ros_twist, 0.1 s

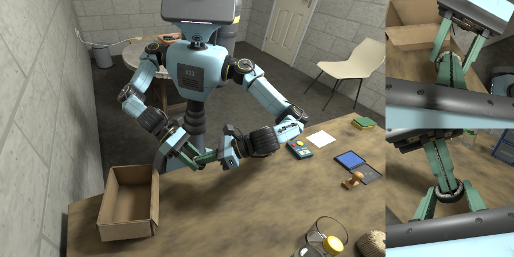R 543 205 143, 13 87 -48, 97 0 25, 48. L 540 213 155, 27 -81 -52, -96 -21 -17, 2. Camera 935 324 648, -71 -25 -66, -37 93 4

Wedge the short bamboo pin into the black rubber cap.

right_twist: {linear: {x: 0.002, y: 0.004, z: 0.000}, angular: {x: -0.03, y: -0.01, z: 0.02}}
right_gripper: {position: 0.037}
left_twist: {linear: {x: 0.000, y: 0.000, z: 0.000}, angular: {x: 0.00, y: 0.00, z: 0.00}}
left_gripper: {position: 0.000}
